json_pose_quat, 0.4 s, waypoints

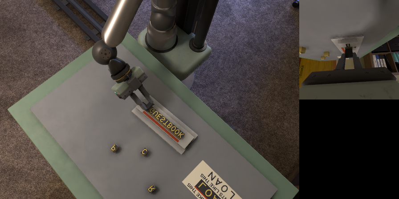R 397 275 925, -6 77 -63, -100 -8 0, 23. Base. Camera 603 509 1747, -25 -27 -93, -73 69 0
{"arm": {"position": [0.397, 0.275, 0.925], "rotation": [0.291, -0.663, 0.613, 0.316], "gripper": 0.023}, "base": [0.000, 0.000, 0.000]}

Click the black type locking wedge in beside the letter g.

{"arm": {"position": [0.397, 0.275, 0.905], "rotation": [0.295, -0.662, 0.611, 0.318], "gripper": 0.000}}
